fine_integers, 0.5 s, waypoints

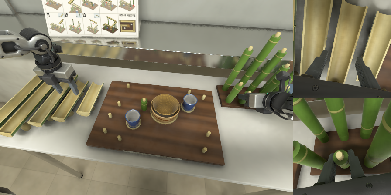R 538 -344 51, 71 12 -69, 17 -99 0, 25. L 442 368 85, 0 0 -100, -1 -100 0, 58. Base. Head 8 52. Camera 115 10 511, 62 8 -78, 14 -99 0
53808,-34387,5111,-28226,-2404,-12053,2488,44217,36798,8548,-31396,100,24,5792,0,0,0,1356,8990

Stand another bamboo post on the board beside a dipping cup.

51929,-33340,15703,-28190,-2519,-12057,17,44214,36797,8551,-31385,106,24,5792,-1,0,0,1339,8980
